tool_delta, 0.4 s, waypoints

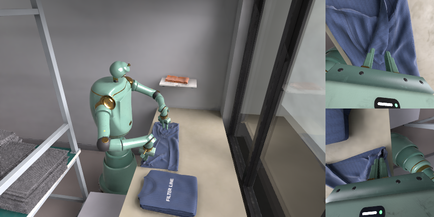R -122 992 1082, -18 96 19, -97 -21 12, 3. L 29 995 1501, 10 99 13, 77 1 -64, 30. Base. Camera 1877, 0 47 88, 100 -1 0

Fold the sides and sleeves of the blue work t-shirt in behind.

R505470512485502501502 L500500500 B500500500
